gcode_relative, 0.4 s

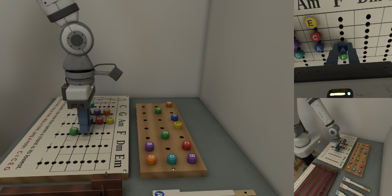R 451 78 25, -1 0 -100, 0 -100 0, 21. Camera 571 -434 305, 8 93 -37, 100 -7 2

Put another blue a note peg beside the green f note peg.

G91 G1 X-0.5 Y0.0 Z-9.9 A0.0 B0.0 C0.0 S11.6
